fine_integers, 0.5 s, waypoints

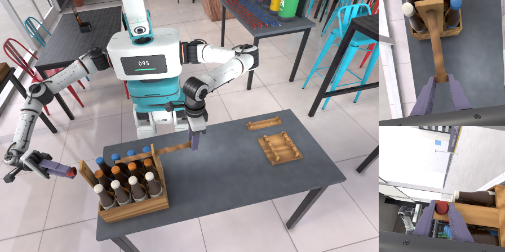R 612 -249 275, 29 96 1, 0 1 -100, 30. L 506 211 278, 2 -8 -100, -97 -23 0, 30. Base. Camera 1031 239 936, -68 -5 -73, 1 100 -7
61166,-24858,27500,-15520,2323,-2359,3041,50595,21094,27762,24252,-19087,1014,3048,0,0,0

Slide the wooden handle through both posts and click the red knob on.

61153,-24861,27485,-15516,2320,-2355,2074,52614,12407,27746,24220,-19105,1091,7,-1,-7,-3
